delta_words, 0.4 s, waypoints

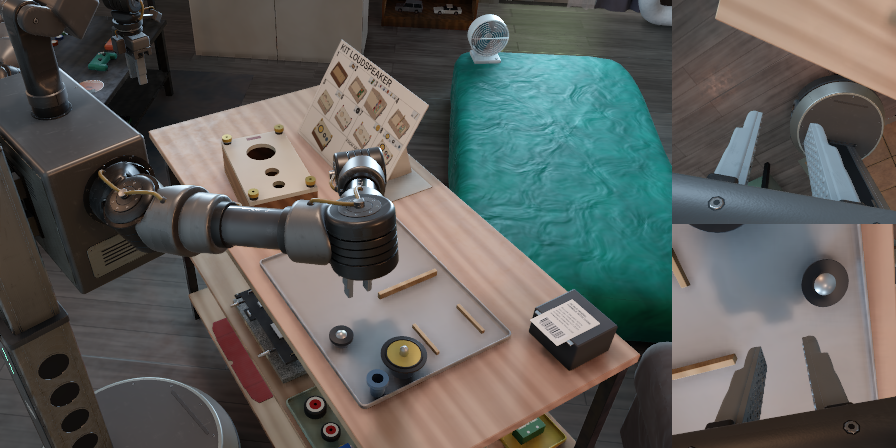R 50 979 981, 0 100 1, -89 0 -45, 31. L -497 840 1595, 0 100 0, 64 0 -77, 36. Base. Camera 1892, 0 64 77, 100 -1 0

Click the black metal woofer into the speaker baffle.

R right 80 down 21 near 105 tipaway 0 L right 0 B500500500
